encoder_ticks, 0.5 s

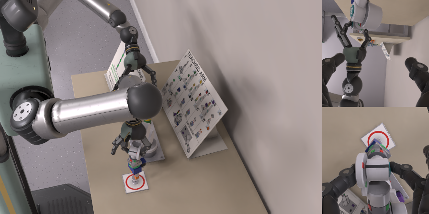R joints 118 26 -128 130 -61 5 38, 387 -157 204, -1 -9 -100, -86 51 -4, 39, tips 0 -30 144, 23 78 145, 0 26 146, -23 89 140. L joints 102 61 -118 119 -16 30 -22, 467 63 320, -2 -88 -47, 100 -2 0, 94, tips 0 57 145, 23 -102 129, 0 -55 147, -23 -97 134. Torso joints 701. Base. Camera 171 -1122 1432, 22 67 -71, 96 -28 3
3390,2344,593,3531,1358,2106,2479,39,0,-30,144,23,78,145,0,26,146,-23,89,140,3214,2747,702,3397,1860,2386,1799,94,0,57,145,23,-102,129,0,-55,147,-23,-97,134,701,0,0,2048

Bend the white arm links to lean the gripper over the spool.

3389,2336,593,3531,1354,2103,2485,40,0,-31,144,23,77,145,0,26,147,-23,89,140,3214,2746,702,3397,1860,2386,1799,94,0,57,145,23,-102,129,0,-55,147,-23,-101,130,701,0,0,2048
